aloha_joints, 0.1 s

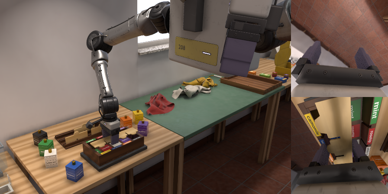R joints 50 62 -116 110 37 -48 -108, 261 -350 107, 1 -3 -100, 6 -100 3, 63. L joints -9 119 19 113 -65 77 -22, 429 420 670, 19 -2 -98, -77 -62 -13, 94. Torso joints 581. Camera 797 691 785, -54 -76 -37, -81 58 0
[-0.154, 2.071, 0.337, 1.968, -1.129, 1.343, -0.381, 1.00, 0.877, 1.085, -2.021, 1.928, 0.641, -0.844, -1.881, 0.67, 0.581]

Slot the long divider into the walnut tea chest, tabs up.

[-0.155, 2.071, 0.337, 1.968, -1.128, 1.343, -0.381, 1.00, 0.867, 1.011, -2.026, 1.949, 0.610, -0.909, -1.819, 0.57, 0.581]
